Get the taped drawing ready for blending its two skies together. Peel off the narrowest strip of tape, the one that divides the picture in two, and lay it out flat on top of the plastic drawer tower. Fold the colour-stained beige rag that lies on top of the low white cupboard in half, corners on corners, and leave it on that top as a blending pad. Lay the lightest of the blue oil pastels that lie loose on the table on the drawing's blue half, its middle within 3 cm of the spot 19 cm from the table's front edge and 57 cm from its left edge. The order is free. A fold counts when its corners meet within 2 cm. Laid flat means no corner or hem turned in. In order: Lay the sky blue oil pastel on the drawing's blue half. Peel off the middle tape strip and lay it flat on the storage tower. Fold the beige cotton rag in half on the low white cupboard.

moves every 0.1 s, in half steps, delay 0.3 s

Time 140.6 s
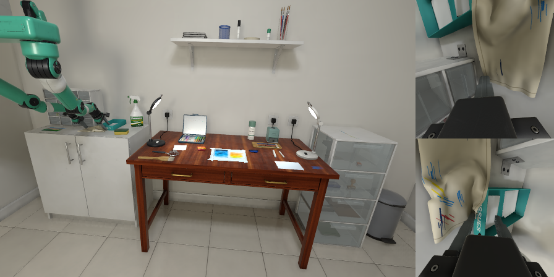C518 R301609639506573568506432573044e308551539 L256613644505575566494566425000e236548548

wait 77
L496502500
L491502499
R500504500 L487502501
L487500501
L487500501499502498500
L489500500
R500500496 L491498499502502499500
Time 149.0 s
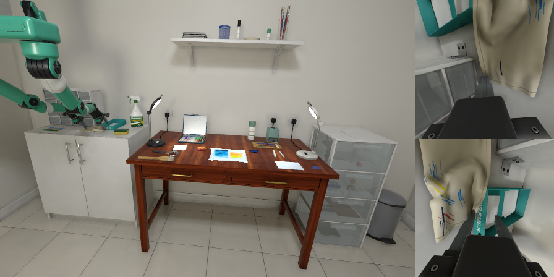C518 R301609639506573568506432573044e308551539 L255613644505575566494566425000e235548547

R500494496 L496492500
R499490494502500499500 L497488499504500500500
R499486494504500500500 L499486498
R499478492511500500500 L498482496510500498500
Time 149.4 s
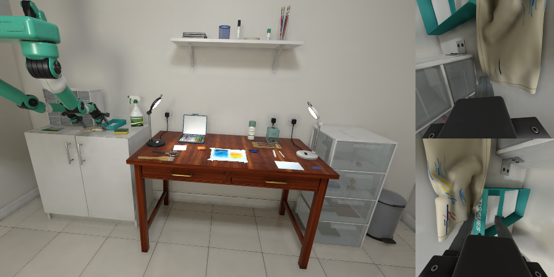C518 R301609639506573568506432573044e308551539 L253613644506575566494566425000e234550547

R499472487516500497515 L499474492514500498540
R498466481521500498500 L497470484519500498540
R497464477523500497500 L498466479522500499540
R497466473523500499500 L499466472523500499540
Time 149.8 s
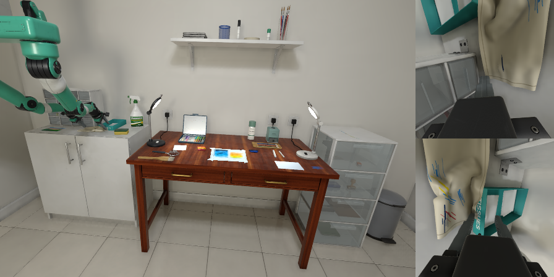C518 R301606638506571570506430571045e309555535 L253610644506573568494569428000e233553543

R495468467523500499500 L500466465523500499540
R494470461525500498500 L502466458523500497500
R493472457525500498500 L502468454523500497500
R493472457525500498500 L502468454523500497500
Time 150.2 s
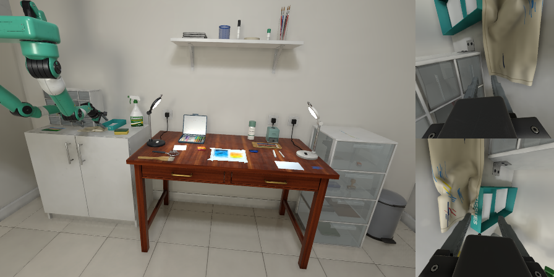C518 R301601635507562578505422562060e309562525 L253605640507564576494577436042e231561533

R492474460523500497500 L501470456521500498500
R494480472516500497500 L502476469517500499500
hold
R500496496
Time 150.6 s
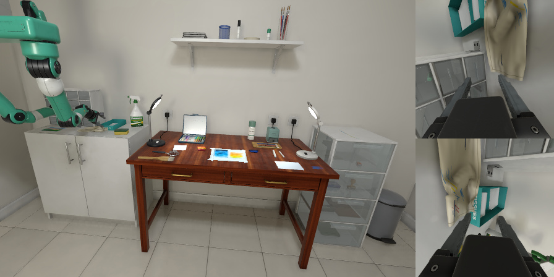C518 R300596628507551586505414551060e310568515 L253600633507554584496584446060e229568522

hold
hold
hold
hold
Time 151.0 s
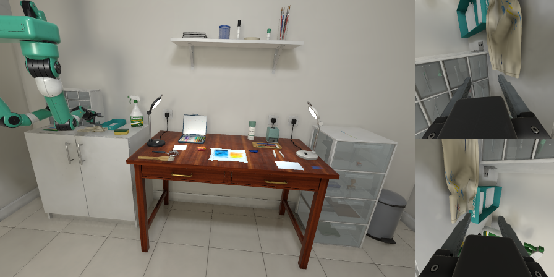C518 R299594625508546588504411546060e311569512 L253597630508549587496587451060e229569519

R501510506496500502460 L494502502504508498460
R500520511492500501460 L489504505507514497460
R503528516490500502460 L483506505510522498460
R503530516487500501466 L481504506512524497462
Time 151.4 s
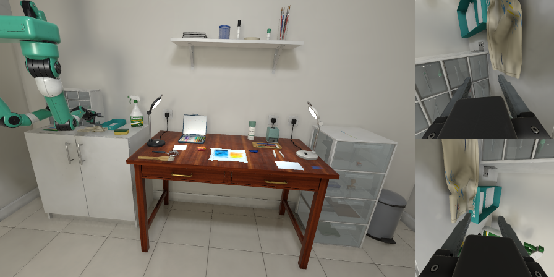C518 R299594625508546588504411546060e311569512 L253597630508549587495587451060e228569519

R503530518487500501500 L481504506512524497500
R503530516486500502500 L481502506514524496500
R501530517487500501500 L482504508514524496500
R503530516487500501500 L481508506514526496500
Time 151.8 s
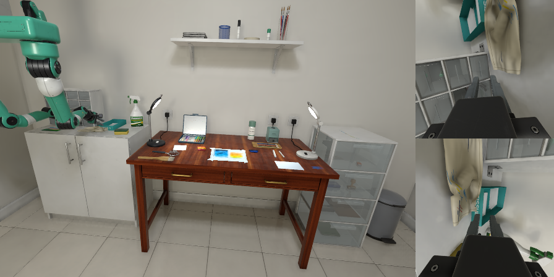C518 R300599628507552585504414551020e310567516 L250598631520544588491590457017e225570517

R502532514486500502500 L477514508514530496500
R503532512484500503500 L472520510513536494500
R500534511482500503500 L467522514515542494500
R500532511481500502500 L471514513513536494500
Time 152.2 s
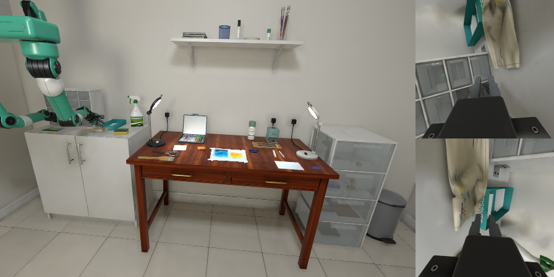C518 R300604630507558581505418557016e310565521 L247600632533537587487593465016e221570518

R499526507
L493498503506510498500
R502506499
R502502499498500501500
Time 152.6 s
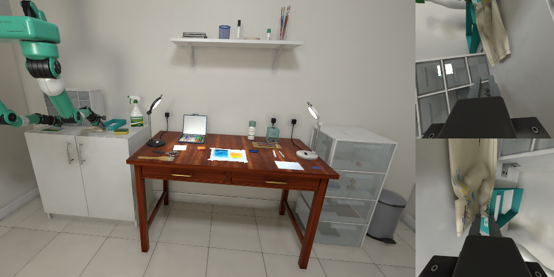C518 R300609632506566575506425565016e309561526 L242603634551530580484595475016e216567526

hold
hold
hold
hold
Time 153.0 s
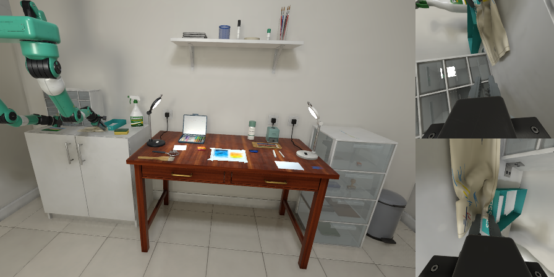C518 R300610632506566574506425566016e309561527 L242603634552529580484596475016e215566526

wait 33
R500502500498498501500 L505500502494492502484
R500506500496498500500 L509500505490482507500
R500510500 L514498507486474508500
R502510499493500499506 L514498507486472508500
R501506502494500501500 L513496510486472508500
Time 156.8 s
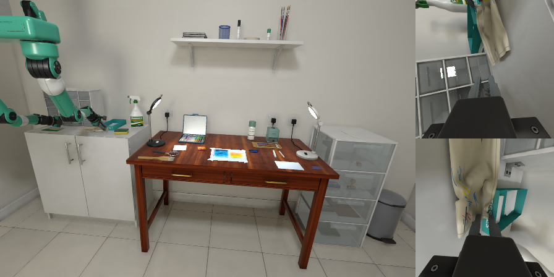C518 R300610632506567574506426567016e309561527 L243603634549532581484595472013e216567525

R500504504491500499500 L514500512485472506500
R500504504489500500500 L517504514481470506500
R501506502487500501507 L519510518476470506500
R501504502488500503500 L519514520471470508500
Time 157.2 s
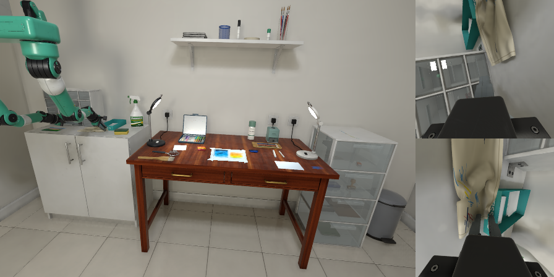C518 R300611633506569572506428569021e309559529 L245603635536540584484592463000e220568523

R500506500487500501500 L518518523468470507500
R501506502489500500500 L518518523468468507500
R502504504491500499500 L518518523470470506500
R501504502494500501500 L513510516478478505500
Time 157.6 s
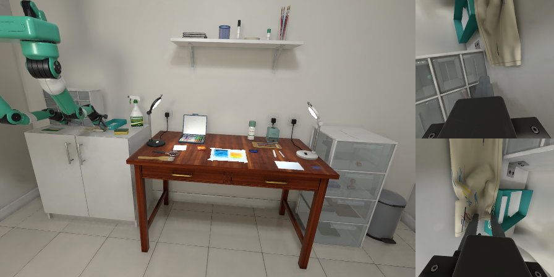C518 R300610633505573568506432573026e309557533 L248604638521552583488585450000e226565528

L508506508
hold
hold
hold
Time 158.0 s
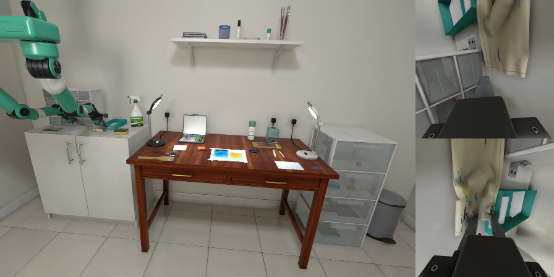C518 R301611634505576565506435576027e309555535 L251607642507564576494577436000e231559536

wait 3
L502510504494500502500
L504518509490500502500
L506526515484500503500
L504526515483500501500
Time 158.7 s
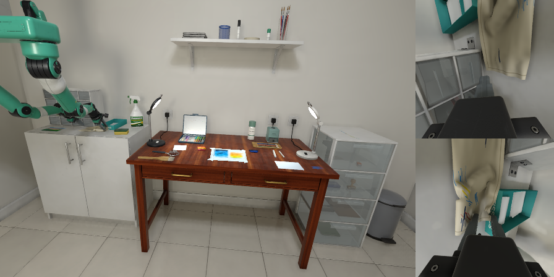C518 R300611634505576565506435576027e309555535 L251607642507565575495576435000e231559537

L502522510486500502500
L501518506
L501514502494500501500
R499504498498500501500 L503512501
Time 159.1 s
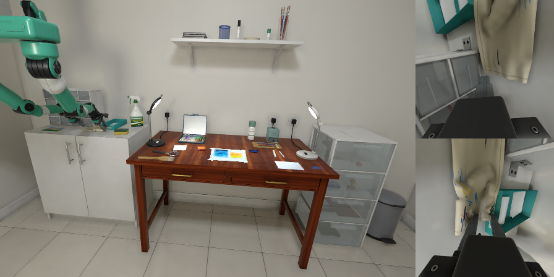C518 R300611634505576565506435576027e309555535 L252611644506572569494570429000e233552544

L504506500
L508504499
L512502497
L512500497
